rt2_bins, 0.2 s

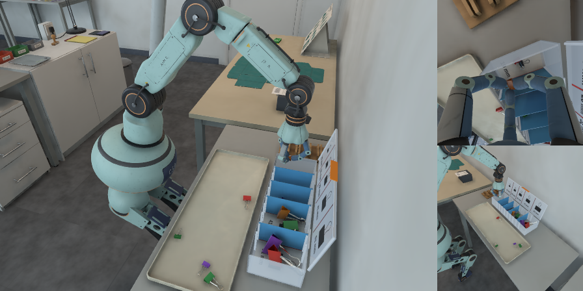R 488 -61 84, 0 1 -100, 54 -84 -1, 13, tips 0 -15 132, 12 7 132, -12 6 132. Base. Camera 443 -885 714, -19 79 -59, 97 23 0

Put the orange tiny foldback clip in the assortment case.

0 133 127 121 128 128 128 255 128 128 128 128 128 128 128 128 128 128 128 128
